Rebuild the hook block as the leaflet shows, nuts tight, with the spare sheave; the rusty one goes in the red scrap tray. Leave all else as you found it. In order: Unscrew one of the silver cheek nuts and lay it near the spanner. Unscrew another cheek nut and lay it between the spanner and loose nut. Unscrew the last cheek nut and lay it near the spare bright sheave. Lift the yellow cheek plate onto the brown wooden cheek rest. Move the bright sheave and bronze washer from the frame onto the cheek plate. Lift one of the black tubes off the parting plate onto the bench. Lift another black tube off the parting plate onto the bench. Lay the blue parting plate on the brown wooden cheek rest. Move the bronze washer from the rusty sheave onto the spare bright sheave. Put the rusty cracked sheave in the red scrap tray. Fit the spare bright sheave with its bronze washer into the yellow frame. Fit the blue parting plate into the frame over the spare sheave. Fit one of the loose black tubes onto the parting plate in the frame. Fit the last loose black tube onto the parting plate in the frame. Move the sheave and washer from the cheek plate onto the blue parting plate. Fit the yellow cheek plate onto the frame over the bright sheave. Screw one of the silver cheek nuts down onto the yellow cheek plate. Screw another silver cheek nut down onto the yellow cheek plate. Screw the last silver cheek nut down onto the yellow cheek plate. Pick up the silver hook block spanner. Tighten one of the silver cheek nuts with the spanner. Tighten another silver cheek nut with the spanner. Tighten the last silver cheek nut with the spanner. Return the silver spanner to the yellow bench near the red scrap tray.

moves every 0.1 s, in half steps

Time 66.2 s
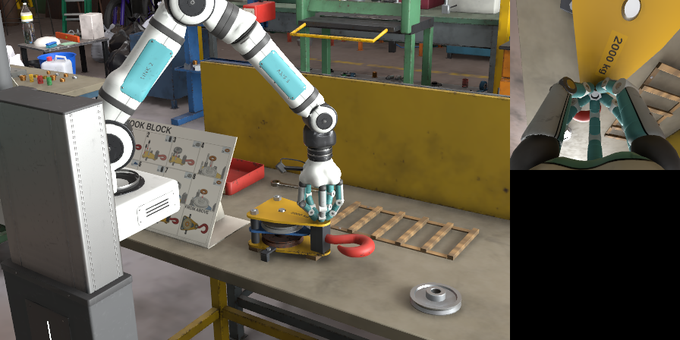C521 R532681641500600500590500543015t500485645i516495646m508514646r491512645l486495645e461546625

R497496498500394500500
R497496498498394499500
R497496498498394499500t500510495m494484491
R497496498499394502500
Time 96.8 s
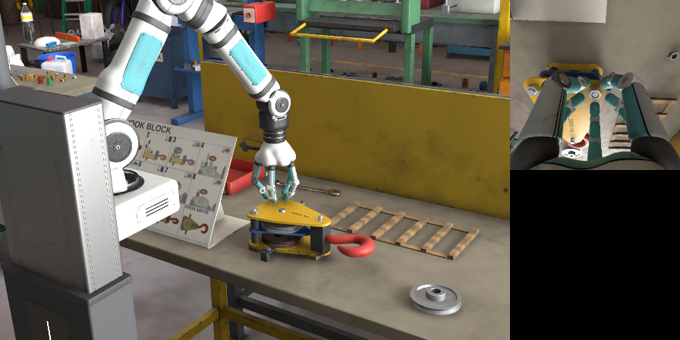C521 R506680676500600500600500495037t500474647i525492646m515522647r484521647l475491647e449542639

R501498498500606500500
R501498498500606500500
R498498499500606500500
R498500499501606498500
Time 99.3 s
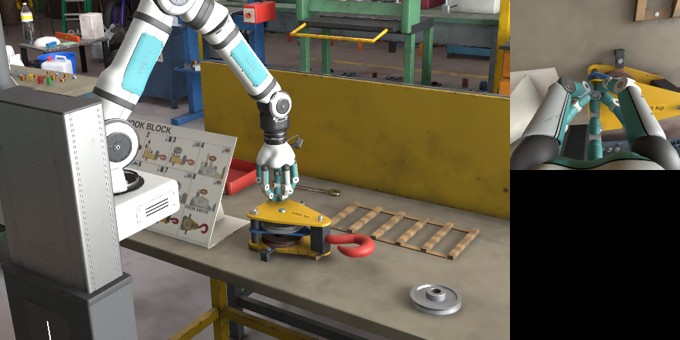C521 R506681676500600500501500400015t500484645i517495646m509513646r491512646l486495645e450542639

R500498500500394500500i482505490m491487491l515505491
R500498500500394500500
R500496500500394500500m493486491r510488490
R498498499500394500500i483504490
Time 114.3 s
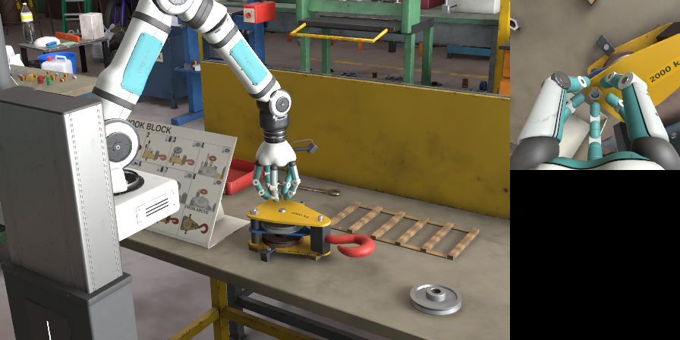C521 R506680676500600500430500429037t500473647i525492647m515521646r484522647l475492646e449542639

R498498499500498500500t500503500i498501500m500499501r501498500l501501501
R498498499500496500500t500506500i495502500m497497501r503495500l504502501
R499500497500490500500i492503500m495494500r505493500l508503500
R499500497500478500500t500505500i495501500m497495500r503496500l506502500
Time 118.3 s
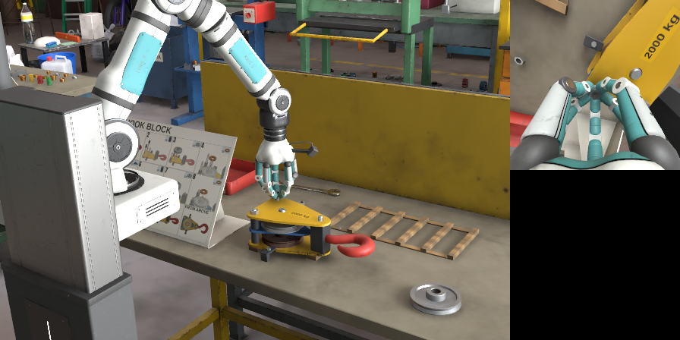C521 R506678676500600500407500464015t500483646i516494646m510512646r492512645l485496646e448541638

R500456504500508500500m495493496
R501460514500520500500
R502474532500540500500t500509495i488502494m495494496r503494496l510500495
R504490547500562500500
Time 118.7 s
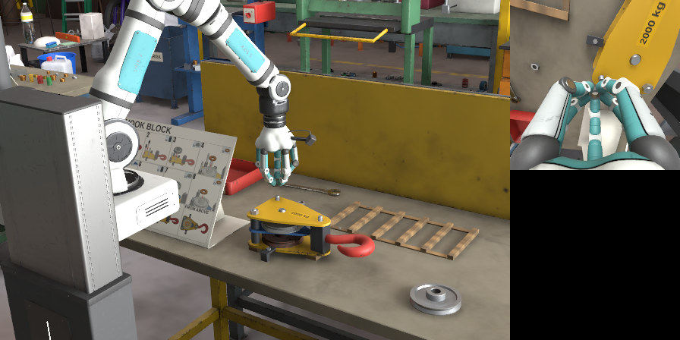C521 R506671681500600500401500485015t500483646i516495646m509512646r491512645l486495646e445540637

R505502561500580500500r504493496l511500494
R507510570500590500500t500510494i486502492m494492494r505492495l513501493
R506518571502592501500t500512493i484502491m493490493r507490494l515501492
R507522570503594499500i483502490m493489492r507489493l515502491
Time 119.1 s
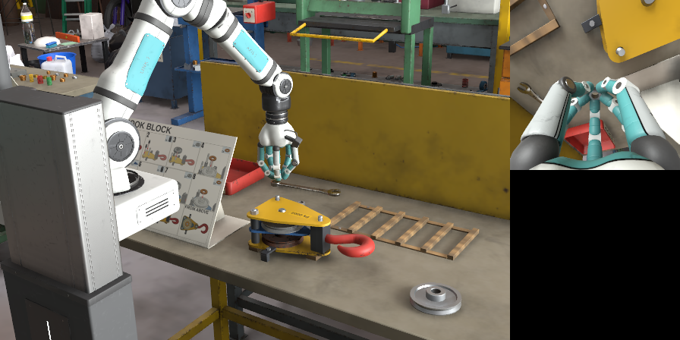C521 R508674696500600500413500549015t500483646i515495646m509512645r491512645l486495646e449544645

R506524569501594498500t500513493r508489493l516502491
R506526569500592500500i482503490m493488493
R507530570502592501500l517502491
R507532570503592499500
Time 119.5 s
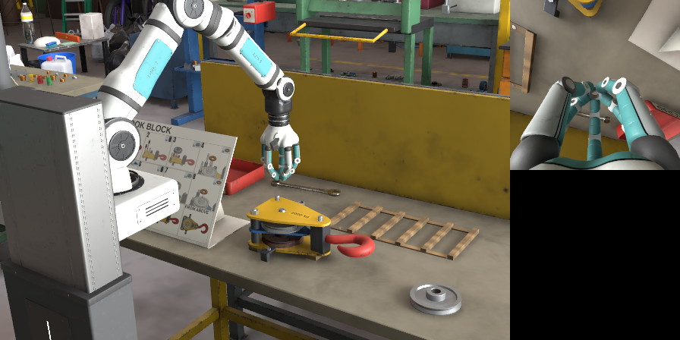C521 R510681712500600499464500593015t500483646i515495646m509512645r491511645l486495646e454552655

R506534569501592498500
R507536567501592498500
R507542567501590498500t500512493i483502490m493490493r507490493l516502491
R508546565502588501500i484502491r506491494l515502491
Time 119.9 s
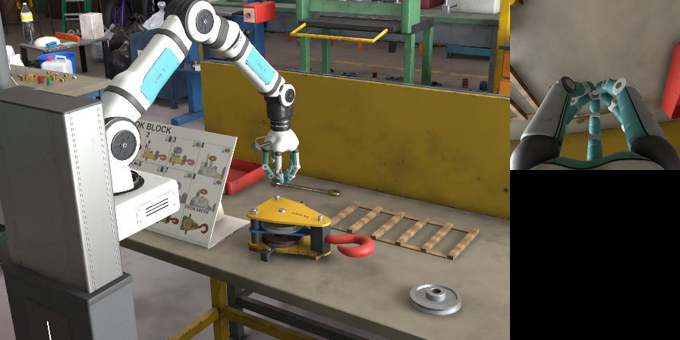C521 R511689727500600499530501595015t500483646i515495646m509512646r491511645l486495646e457563665

R504550559502578501500
R504550547501564498500i484501491m494491494
R501548529501542498500
R500546512503520499500
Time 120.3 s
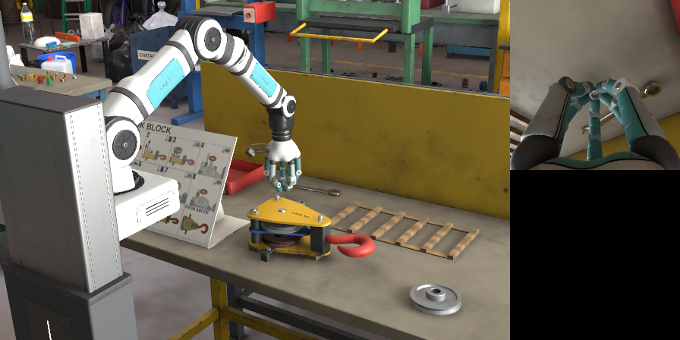C521 R512701736500600499565501576015t500483646i515495646m509512646r491511645l486495646e460574673

R502538501503506499500t500510495i485501492m495492495r504493496l513502493
R501528498t500509496i488500494m497494497r503496498l510501495
R499516497t500509495i487500493
R499506497t500510494l511501494
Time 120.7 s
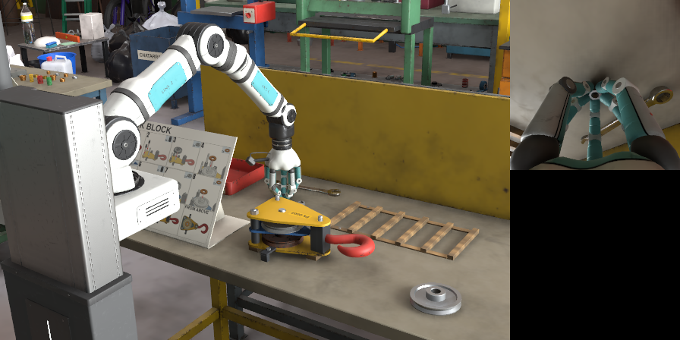C521 R512706736500600500566500575016t500483646i515495646m509512646r491512646l485495646e462579675

Rt500508495i489500494m497495497l510501494
hold
Rt500509496r503495497l510500495
Rt500504498i494500498m498498499r501498499l505500498
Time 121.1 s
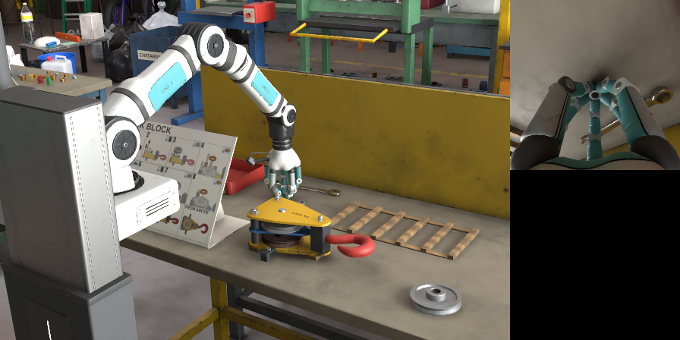C521 R512706736500600500566500575016t500483646i516495646m509512646r491512646l485495646e462579675

R499500497t500501500i499500500m500500501r500500501l500500501
Rt500499500i501500500m501500500r500501500
Rm501501500r499501500l499500500
Rt500499499i501499499
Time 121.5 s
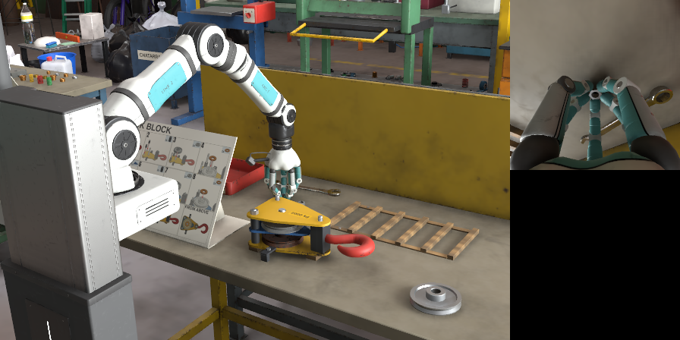C521 R512706736500600500566500575018t500482646i517495646m510513646r491513646l484495646e462578675

Rt500498499m501502499r499502499l498499499
Rt500495500i505498500m504505500r496505500l494498500
Rt500494500i505498500m505507500r494507500l492497500
Rt500493501i506498501m504506501r496505501l492497501
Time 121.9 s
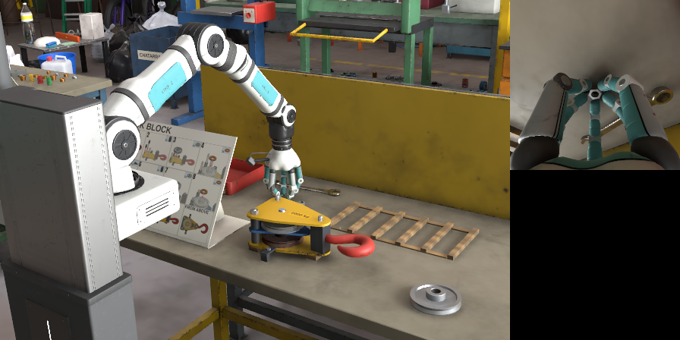C521 R512706736500600500566500575029t500477646i521493646m513518646r487518646l479493646e462579675

Rt500494501r497504501l493498501
Rm501503501r499502501
Rt500499500i500501500m500501500r501500500l499500500
Rt500506498i493503497m495494497r505494497l508503497
Rt500511496i486505493m491488493r509488493l515505493
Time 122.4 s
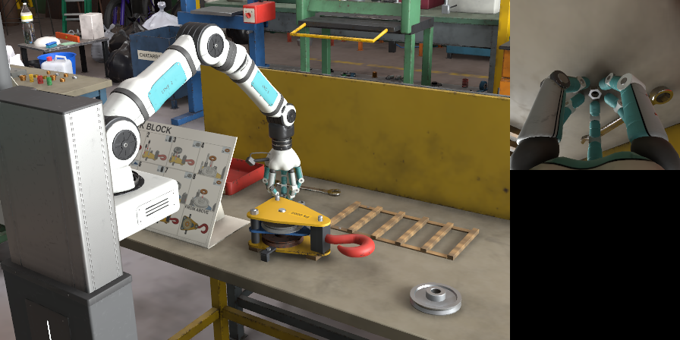C521 R512706736500600500566500575032t500474646i522493646m514519646r487518646l476492646e462579675

Rt500512494i484505491m490486491r510486491l517505491
R501486498t500497502i506498503m504505503r496506503l495498503
R501468498500502500500t500493504i510496505m507510506r493510505l491497505
R501472498t500492504i512496505m508511506r492511505l489496505
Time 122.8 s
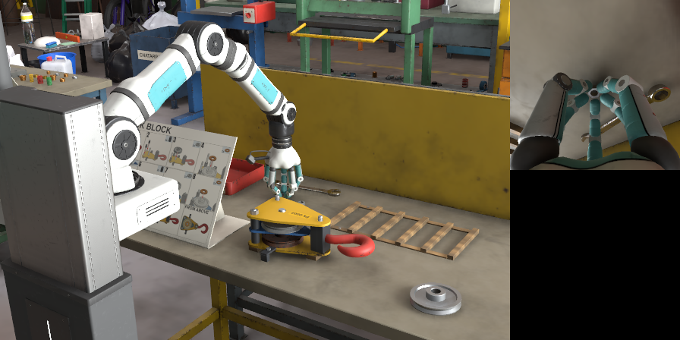C521 R512704736500600500566500575026t500477645i520494645m512516645r488516645l480494645e461577674

Rt500497501i505498502m504505502r496505502l495498502
Ri501500500m501501500r499501500l499500500
Rt500501500
R499494497m499499500r501499500
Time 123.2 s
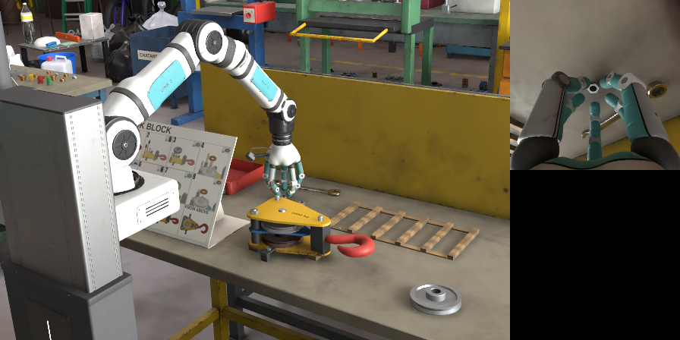C521 R512702736500600500567500575036t500474647i525492647m515521647r485521647l475492647e461576674

R500486496i499500500l501500500
R504474486502510501500
R508462472502526501500
R512452453500546500500
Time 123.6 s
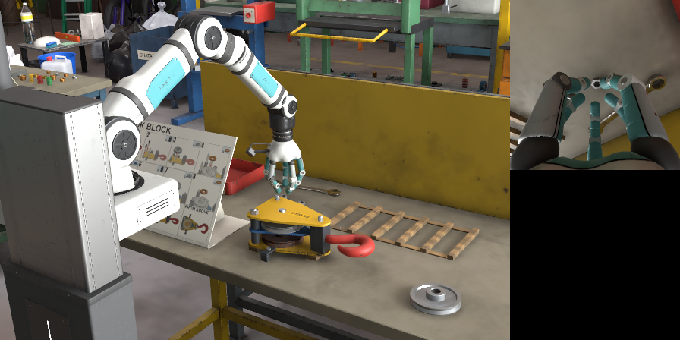C521 R513698734500600500573500568034t500475647i524492647m515520647r485521647l476492647e461572671

R513450436500564500500
R513452424500576500500
R510454422500580500500
R508458421500582500500
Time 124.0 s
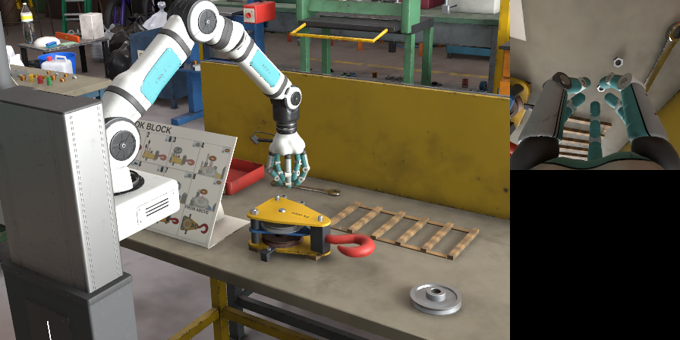C521 R515687719500600501598499522034t500475647i524492647m515520647r485520647l476492647e459561662

R503460420499584502500
R498462422499586502500
R495466422499586502500
R491468422499586502500
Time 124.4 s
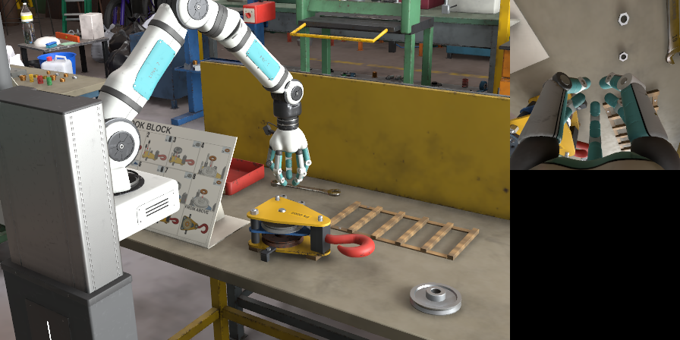C521 R515680702500600501591500460034t500475647i524492647m515520647r485520647l476492647e456551651

R486468422500588500500
R481470423498588499500
R475474425497588501500
R471478427499588502500
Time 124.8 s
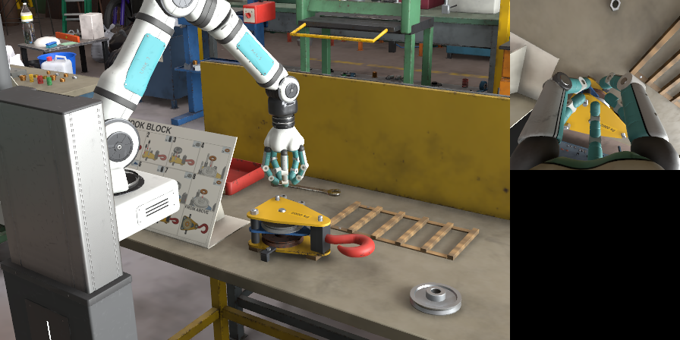C521 R511674686500600500548500412034t500475647i524492647m515520647r485520647l476492647e450543641

R469478428500588500500
R463482429500588500500
R458484430499588502500
R453490430499588502500
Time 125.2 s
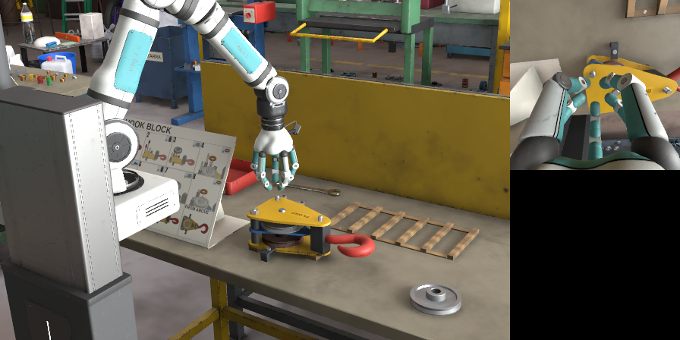C521 R505670673500600501492501400034t500475647i524492647m515520647r485520647l476492647e441537632

R451498433499586502500
R451510438499580502500
R453522446500570500500
R466534463498548499500
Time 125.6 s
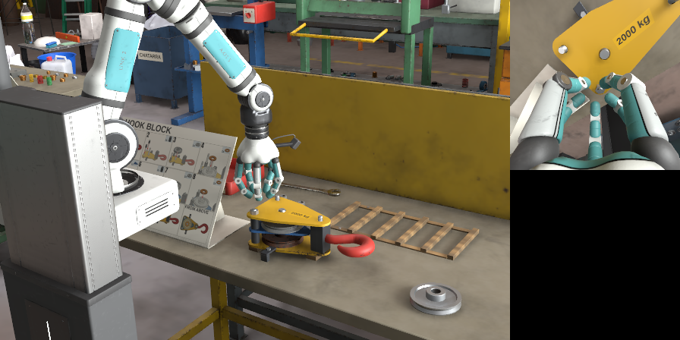C521 R493672658500600501431501427034t500475647i524492647m515520647r485520647l476492647e433533625

R482542480497526501500
R493540491499510502500
R499530497
R498516499
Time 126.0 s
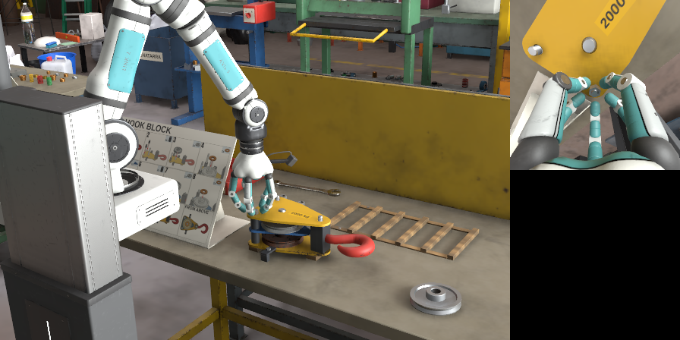C521 R491680655500600500423500436034t500475647i524492647m515520647r485520647l476492647e438535627

hold
hold
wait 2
R501500498t500503500i497501500m498497500r502497500l503501500
R501502498500496500500t500506500i495502500m497495500r503495500l505502500
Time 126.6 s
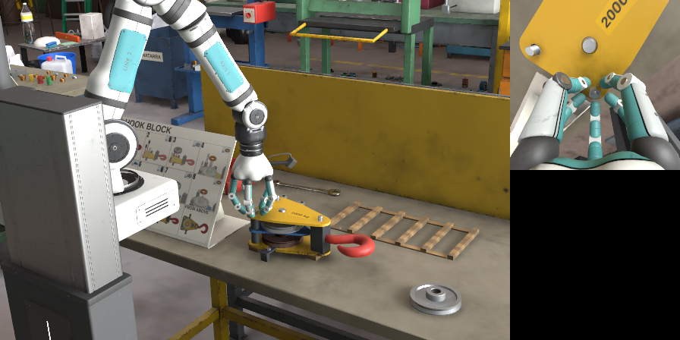C521 R491681655500600500423500436033t500475647i524492647m514520647r486520647l476492647e439535628

R499502497500490500500i495502500m497495500l505502500
R498502499500478500500t500506500i495502500m499499500r503495500l505502500
R500502500500446500500t500501499i499500499m498497498r501499499l501500499
R500502500500412500500t500504497i493502496m494491495r505493496l507502496
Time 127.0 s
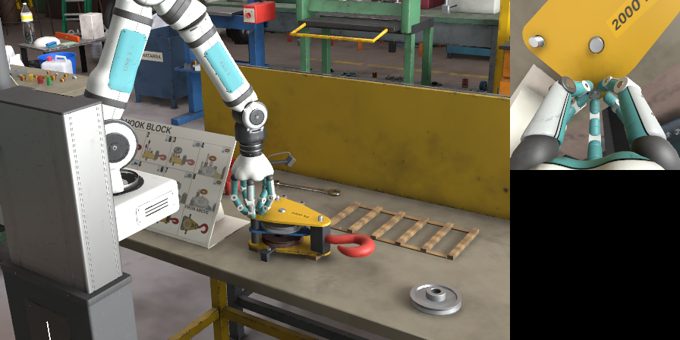C521 R491681655500600500432500426025t500482647i518495647m512519648r487516648l482494647e439535628

R500502500500396500500t500508495i488504493m491484491r510488492l512504493
R502500501501394498500t500512494i484505491m490479488r512485489l516505491
R503498502503392499500l513505492
R503498502503392499500m497477489l511504493
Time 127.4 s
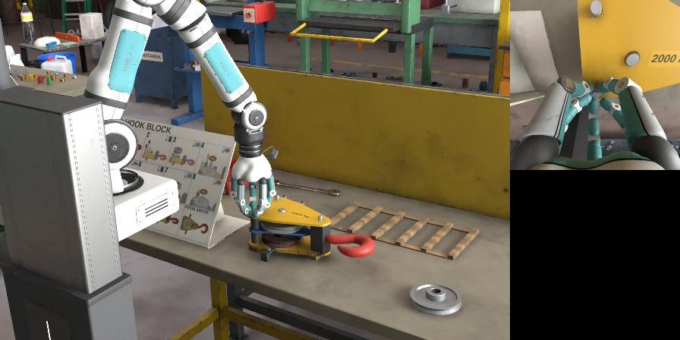C521 R490681655500600500510500400023t500483645i518497645m501524646r487513646l488496643e439535628

R505498503501392498500i484502491m503476490r513489490l509503494
R502498501500392500500i483501491m499486494r507494495l510502494
R502498501500392500500m497489494l511501494
R502500501501394498500
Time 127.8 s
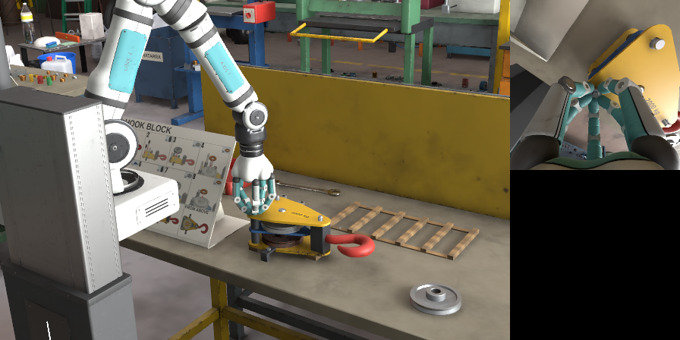C521 R491681655500600500578500437013t500484645i517497645m503514643r491508643l487496643e439535628

R501498503501394498500
R499498502500392500500
R499500502500392500500t500510494i483500490m496490494r509495495l511501493
R499500502500394500500
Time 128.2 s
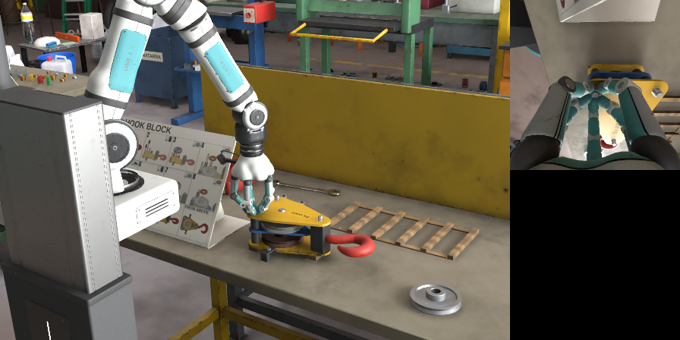C521 R491681655500600500599500511013t500484645i517497645m502514643r490508643l487496644e439535628

R497498501500394500500
R497498501500392500500i483499491m496491495l512500494
R498500499500392500500
R497500498499394502500
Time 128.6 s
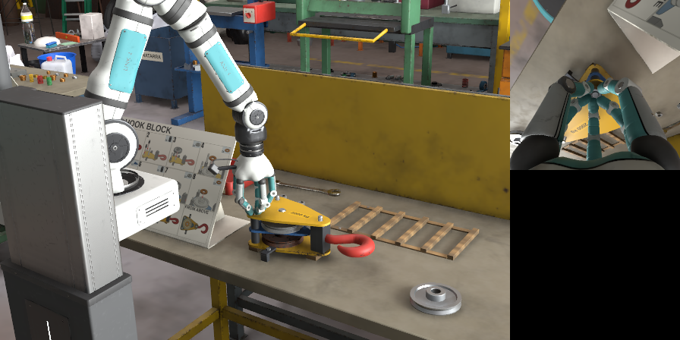C521 R491681655501600500563499578013t500484645i517497645m502514643r490508643l487495644e439535628

R497498498499394502500
R497500498500394500500i482498490m495492494l512499493
R497500498500394500500
R498500496500394500500i482497490r510496494
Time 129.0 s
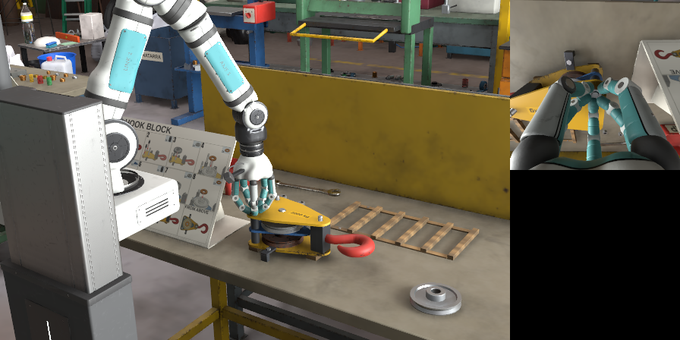C521 R491681656500600500489500599013t500484645i517497645m501514643r490508643l487495644e439535628

R498500496500394500500
R498498496500394500500
R499498495500394500500i483496491m495493495r511496495
R500500496500394500500
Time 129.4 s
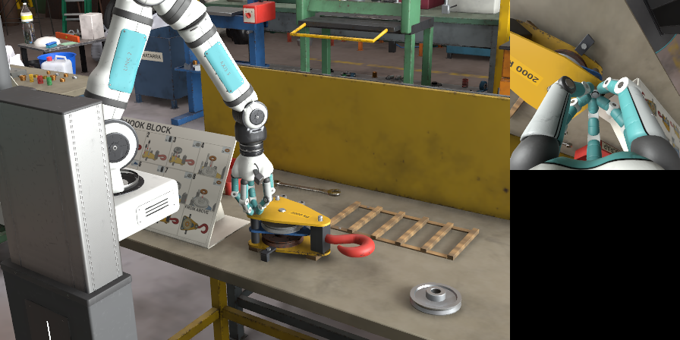C521 R491681656500600501422499563013t500484645i517497645m501514642r490509643l487495644e439535628

R500500496498394499500
R500500496499394497500
R500500496501394498500
R502500497500420500500i482496490l513499493
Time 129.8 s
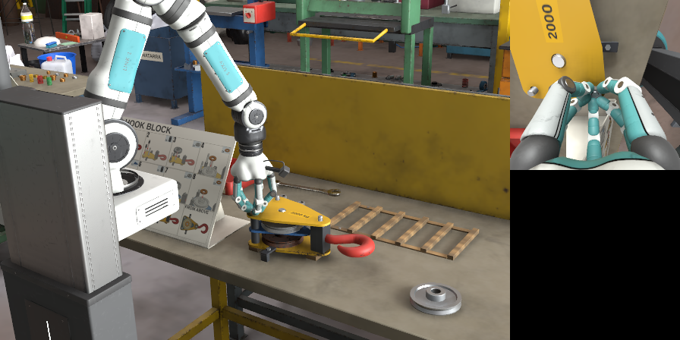C521 R490681656500600500400500499013t500484645i517496645m501514642r490509643l487495644e439535628

R502500497500462500500
hold
hold
R502500497500502500500i483500491m498489495r509497496l512500494
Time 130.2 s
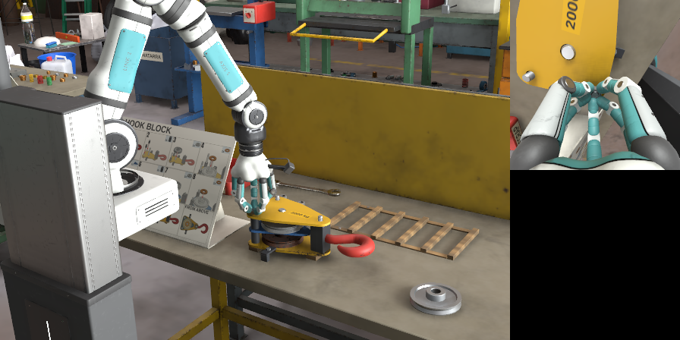C521 R490681655500600500404500473013t500484645i516495644m501514642r490509643l487495644e439535628

R502498497500504500500t500505497i492499496m500494497r505499498l506500497
R500496496500506500500t500499501i503502502m500500499r500499500l499500501
R500496496500510500500t500498501i504502502m500501500r499500500l498500501
R500498496500522500500t500497501i505502502r499501500
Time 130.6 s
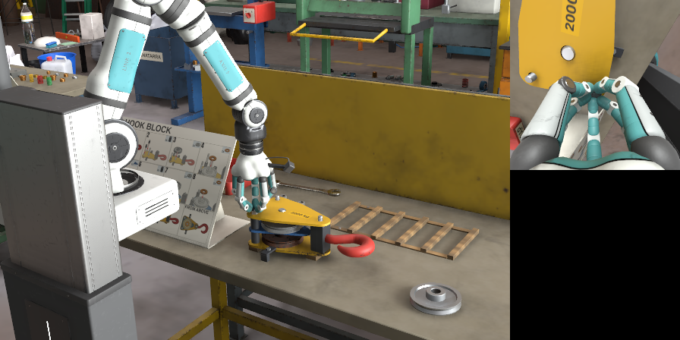C521 R491680655500600500403500476014t500484645i514493644m502515642r489509644l487494644e438535627

R499500497500556500500i504502501m500501500l498500500
R499500497500588500500t500498500i504501500m501502500r500502500l498500500
R501500498500602500500t500494500i507499500m504505500r497506500l493498500
R501500498500606500500t500493501i507498501m508505502r496510502l490497501
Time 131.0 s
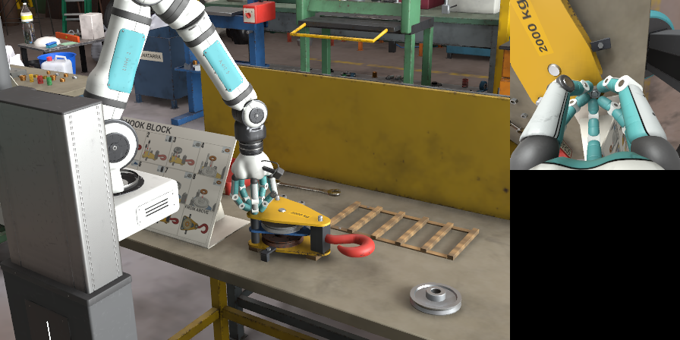C521 R491680655500600500405500532020t500481645i519494645m503517643r488512644l484494644e438535627

R500500500500606500500t500494501m510504503r495511502l490497502
R498498499500606500500t500496501m509503503r498507502l494498502
R498498499500606500500i502499501
R501498498500606500500m503501501l500500501
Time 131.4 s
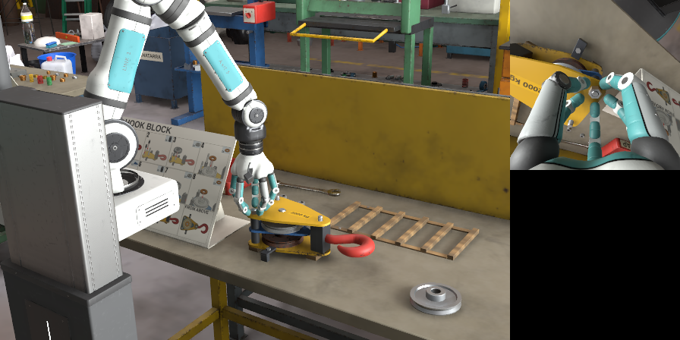C521 R491680655500600500456500590036t500474646i524493646m514521646r484521646l475491646e438535627

R501500498502604501500r500500501
R499500497502604501500
R498500499500606500500
R500498500500606500500
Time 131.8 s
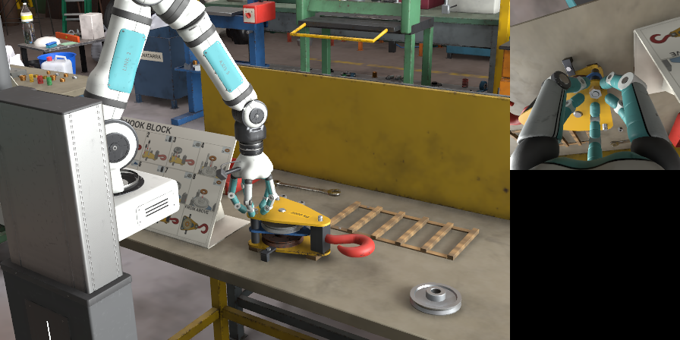C521 R491680655500600500532500595036t500474646i525492646m515521646r484522647l475492647e438535627

R500498500500606500500
R499498497500606500500
R499500497502604501500
R499500497502604501500
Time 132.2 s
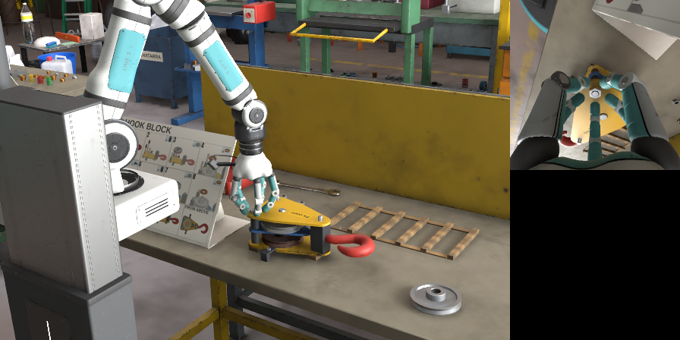C521 R491680655500600500590500544036t500474646i525492646m515521646r484522647l475492647e438535627

R500500500500606500500
R500498500500606500500
R498498499500606500500
R499498497500606500500
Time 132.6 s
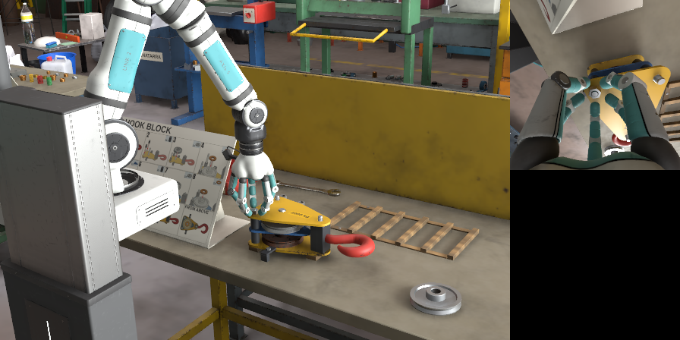C521 R491680655500600500595500468036t500474646i525492646m515521646r484522647l475492647e438535628

R499500497500606500500
R501500498502606501500
R500500500502604501500
R498498499500604500500
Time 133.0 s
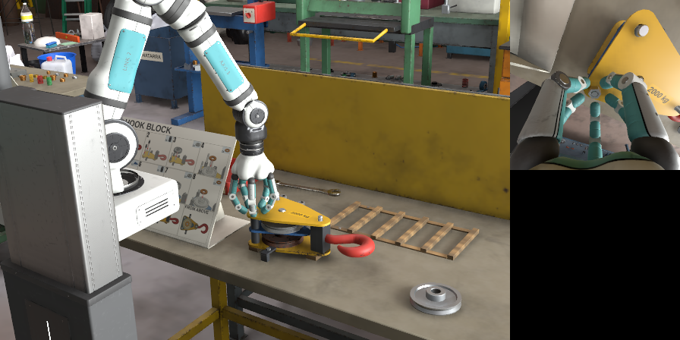C521 R491680655500600500544501410036t500474646i525492646m515521646r484522647l475492647e438535628

R499498497500606500500
R499498497500606500500
R501500498500606500500
R500500500500604500500
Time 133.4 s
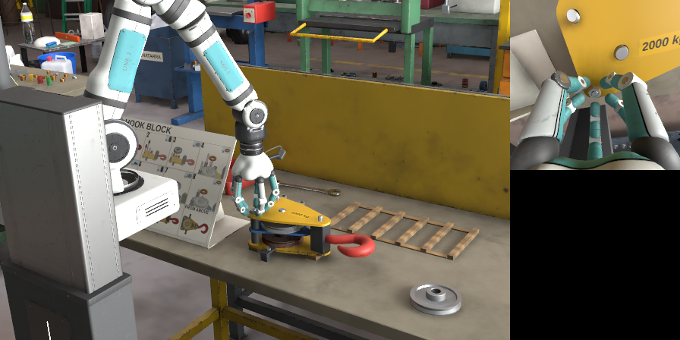C521 R491680655500600500467500405036t500474646i525492646m515521646r484522647l475492647e438535627

R498500499500604500500
R498498499500578500500
R499498497500536500500
hold
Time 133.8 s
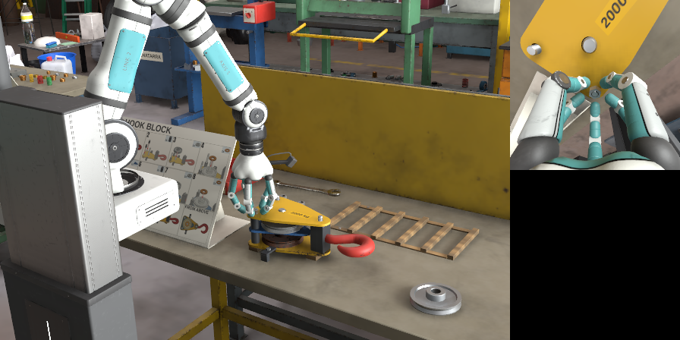C521 R491680655500600500423500436036t500474646i525492646m515521646r484522647l475492647e438535627

hold
Rm501500500
R500502500500498500500t500504500i497501500m499497500r502497500l504502500
R500504500500496500500t500507500i494502500m497495500r504494500l507503500
R500504500500490500500t500505500i491503500m494492500r503496500l505502500
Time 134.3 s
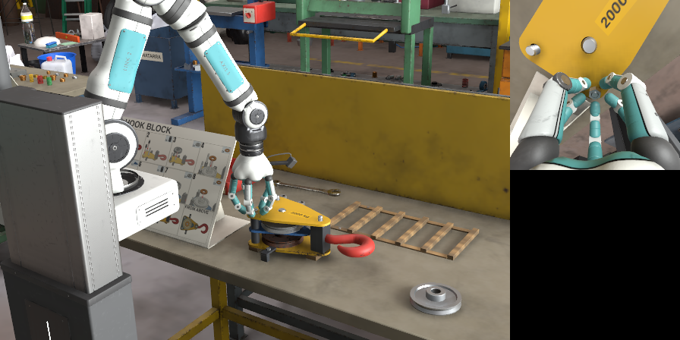C521 R491681655500600500424500435031t500477647i523493646m514519646r486519647l478493647e439535628

R499502497500478500500t500505500i496501500m497497500r503495500l505502500
R499502497500446500500t500505500i495501500m497496500r503495500l505501500
R499502497500414500500t500503499i497501498m498497498r503496498l504501498
R500500500500396500500t500504497i492503496m495493496r507492494l508503495
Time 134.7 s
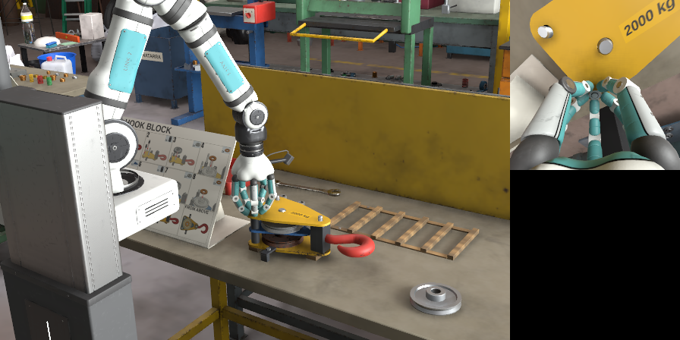C521 R491681655500600500453500412021t500483647i517495646m510514646r487516648l484494647e439535628

R499500497500394500500t500505496i492503495m495493495r508491493l508504495
R501500498501394498500t500508497i488502495m494491496r510489493l509504496
R500498500501394498500t500508497i487502494m495491495r511489493l509505496
R500498500500394500500i486502494m494490495r513488492l510505495
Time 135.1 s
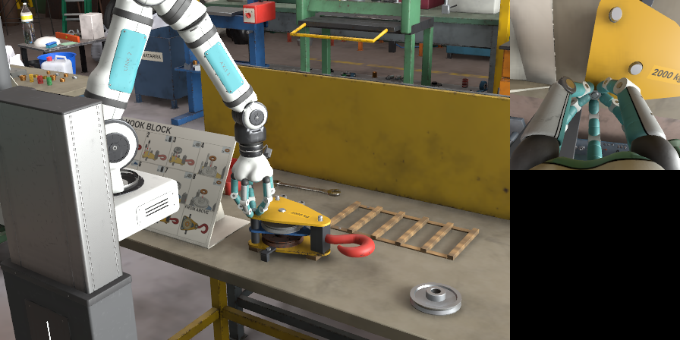C521 R491681655500600500530500405019t500484646i517496646m508513646r486514647l486495645e439535628

R501500498500394500500t500509495i484502492m493488493r516488490l511505494
R501500498500394500500i483502490m492487491r520491489l511504493
R501500498500394500500t500510494i482502490m491486490r525494488l512505492
R503500499500394500500i481501490r528498489l512504493
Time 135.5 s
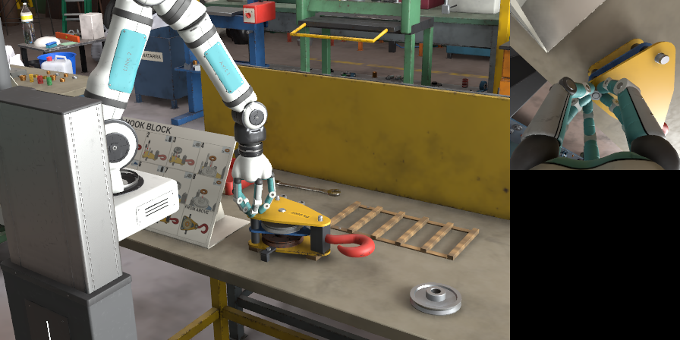C521 R491681655500600500588500453015t500485645i516497646m508514646r486508645l487495645e439535628

R501500498500394500500i481501490m492485490r513492492l513506493
R500498500500394500500t500510494r506487491l513505492
R500498500500394500500t500511494i481503489r504485491
R500500500500394500500i481504489m491486491
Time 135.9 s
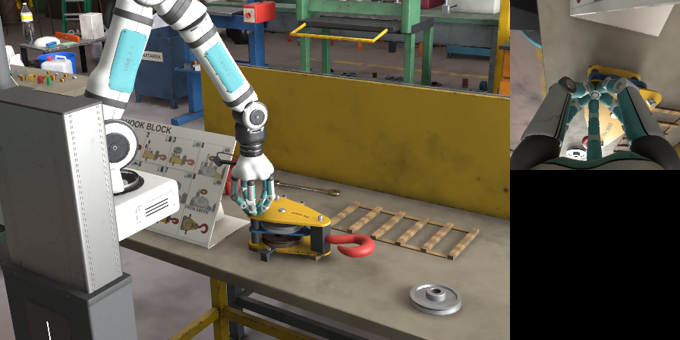C521 R491681655500600500595500530014t500484645i516495646m508513645r489510645l486495645e439535628

R498498499500394500500
R499498497500394500500
R499500497500394500500m494485491r507487492l514507491
R499498497500394500500
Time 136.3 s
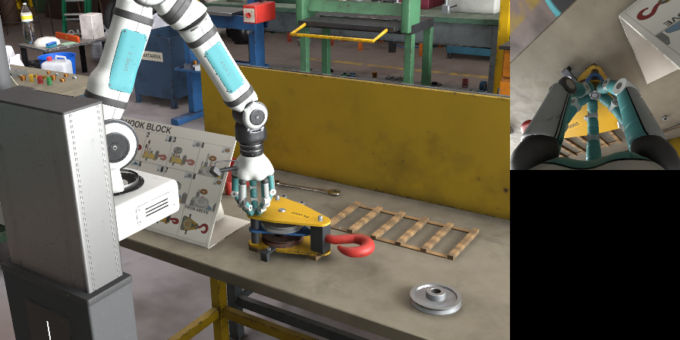C521 R491681655500600500546500589014t500484645i516496646m507513645r488509644l486494645e439535628

R499498497500394500500
R499500497500394500500i481502489m495484491r506487491l513508491
R499498497500394500500
R499498497501394498500
